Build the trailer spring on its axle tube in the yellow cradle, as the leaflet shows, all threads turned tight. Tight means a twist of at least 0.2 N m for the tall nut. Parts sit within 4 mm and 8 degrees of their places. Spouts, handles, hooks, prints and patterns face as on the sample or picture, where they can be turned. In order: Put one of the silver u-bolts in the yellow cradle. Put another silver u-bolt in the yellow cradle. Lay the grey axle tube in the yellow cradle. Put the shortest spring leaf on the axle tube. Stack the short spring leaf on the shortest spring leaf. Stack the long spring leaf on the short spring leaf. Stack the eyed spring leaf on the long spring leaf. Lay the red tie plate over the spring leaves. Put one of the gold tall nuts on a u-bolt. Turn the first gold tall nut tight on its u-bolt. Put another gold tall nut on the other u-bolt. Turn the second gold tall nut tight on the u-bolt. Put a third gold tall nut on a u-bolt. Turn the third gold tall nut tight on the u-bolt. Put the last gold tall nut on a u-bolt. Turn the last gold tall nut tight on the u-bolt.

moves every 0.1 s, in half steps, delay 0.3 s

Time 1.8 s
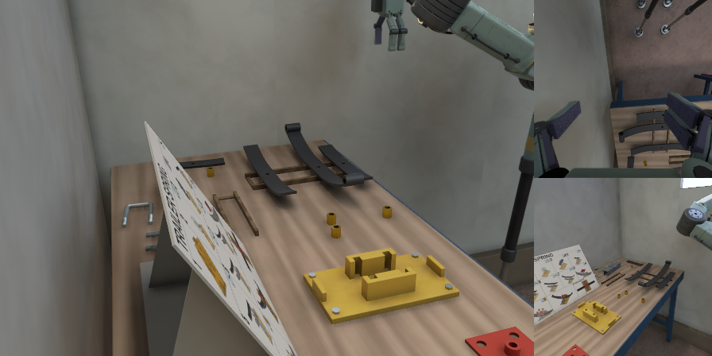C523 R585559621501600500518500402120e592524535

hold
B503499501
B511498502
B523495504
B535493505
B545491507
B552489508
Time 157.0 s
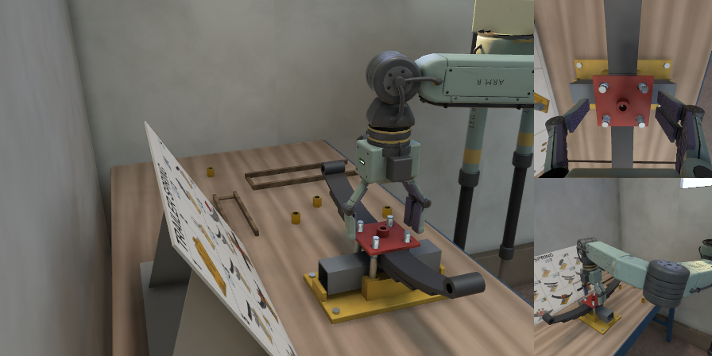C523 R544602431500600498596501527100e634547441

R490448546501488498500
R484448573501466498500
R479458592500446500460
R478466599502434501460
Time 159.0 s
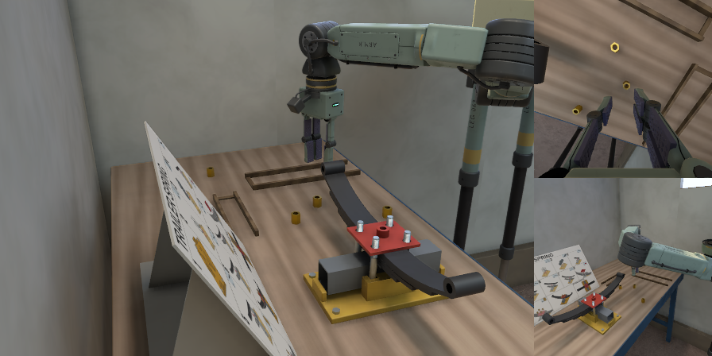C523 R526601511500600500435500576034e595537451

R500516500
hold
hold
hold
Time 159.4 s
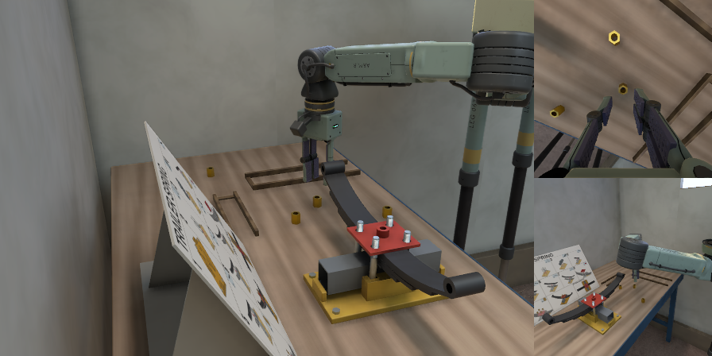C523 R526611513501600500428500569034e591541451

hold
R500502500
R500504500
hold
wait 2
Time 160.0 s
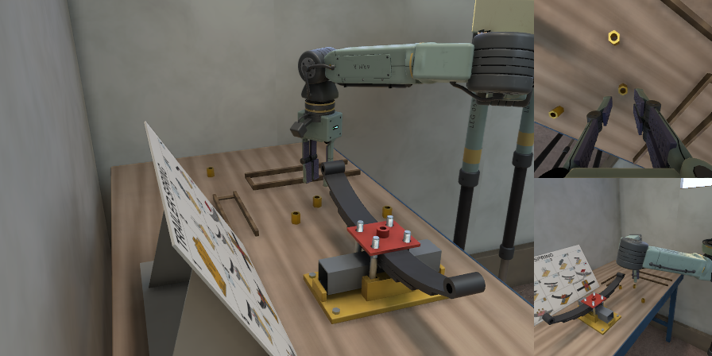C523 R526612513500600500428500569034e592541451

R500508497
R500518497
R498530499
R498536499
R498534499
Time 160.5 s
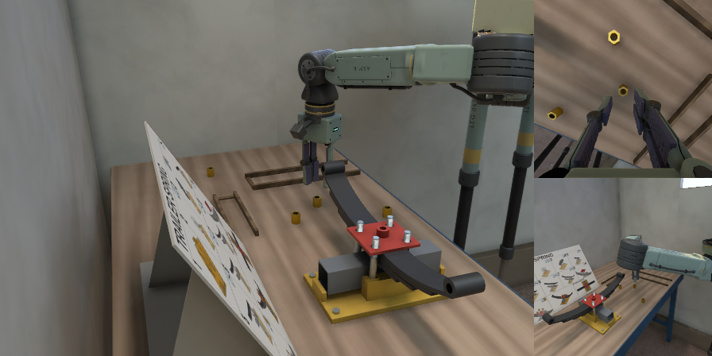C523 R526613513500600500428500569034e591541451

R500528500
R499516502
R500508500
hold
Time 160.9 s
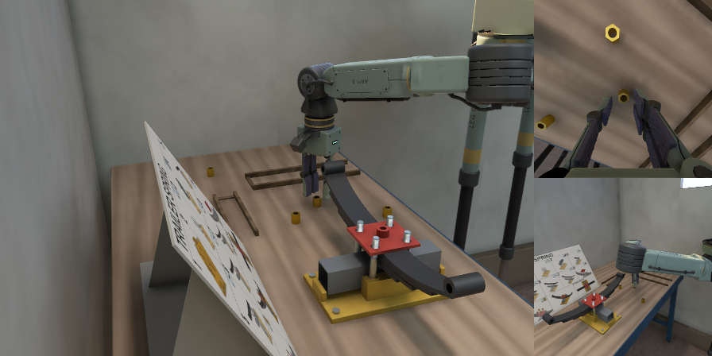C523 R526620512501600500428500569034e590545450

hold
R500500500
hold
R500500500502500501474
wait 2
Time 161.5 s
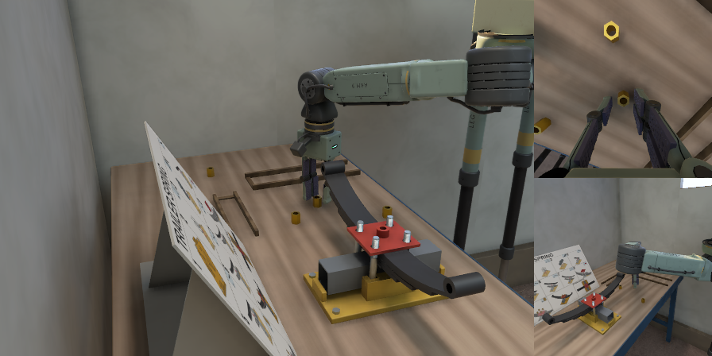C523 R526622512500600500428500569034e590546450

hold
hold
hold
hold
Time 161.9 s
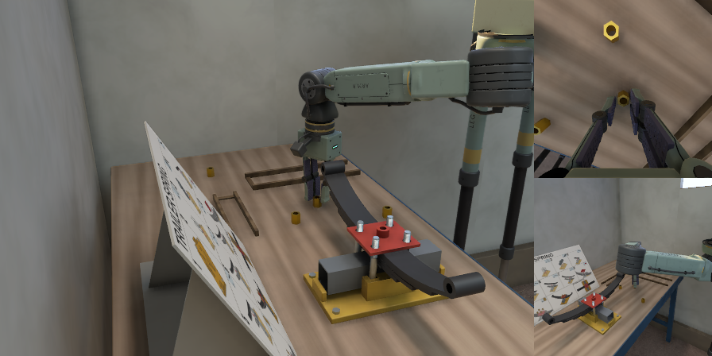C523 R526622512500600501428499569019e591546450

hold
hold
hold
hold
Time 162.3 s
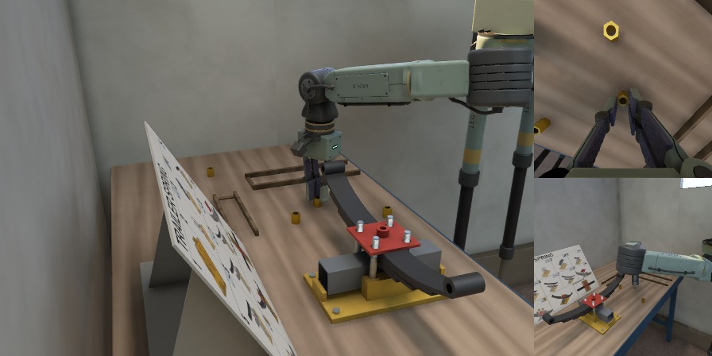C523 R526622512500600501428499569017e591546450

hold
R500486500
R500468500500498500500
R501440498498490499500
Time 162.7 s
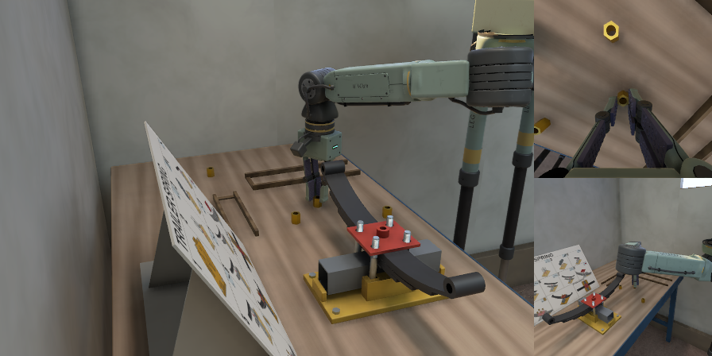C523 R526622512500600501428499569016e591546450

R501416493500480500500
R503398484500464500500e527450504
R504390473500448500500e528474497
R506392455500440500500e536476494
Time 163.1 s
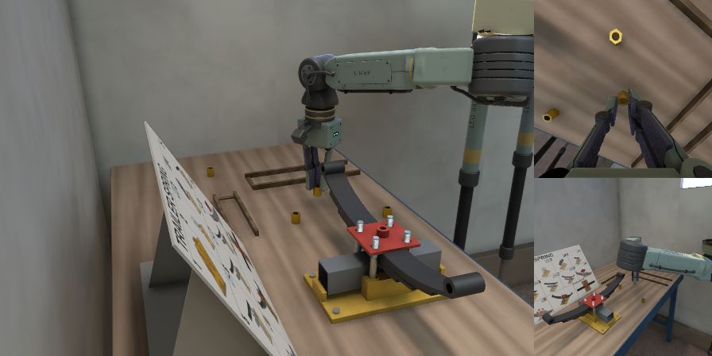C523 R526613512500600500425500566016e592542450

R508402437498438499500e543470494
R510418418498436499500e547490487
R515436403501436498500e554496485
R515458391501436498500e560490487
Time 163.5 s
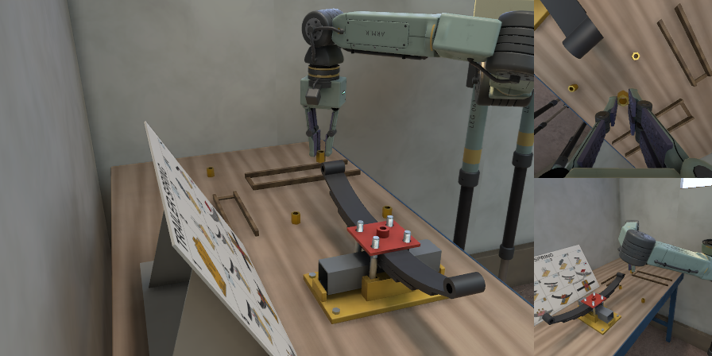C523 R527590504499600500406499533016e599534450

R514474385498436499500e562486491
R514490385497438500500e555492493
R517502379497436500500
R517512382500438500500
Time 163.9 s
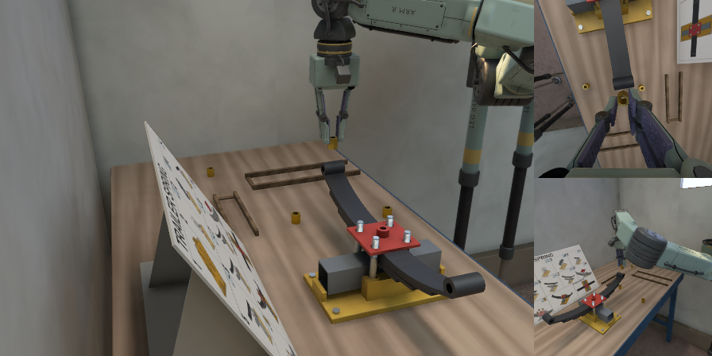C523 R530577483500600501401500485016e611532447

R517518385500440500500
R516524383499438502500
R516526386497438500500
R515526393498442499500
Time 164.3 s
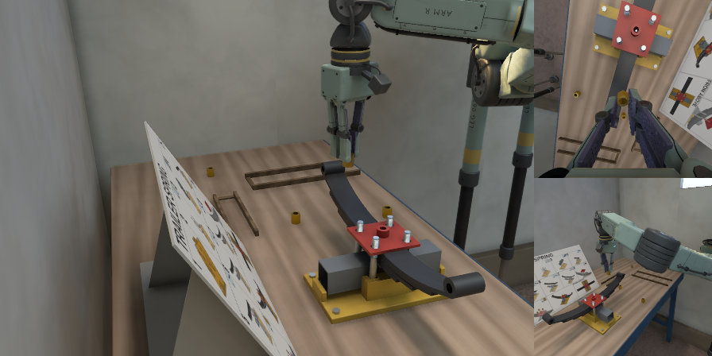C523 R533578458500600500419500442016e621531446

R512524404500448500500
R508520427499460502500
R506514448497472500500
R504506470497484500500
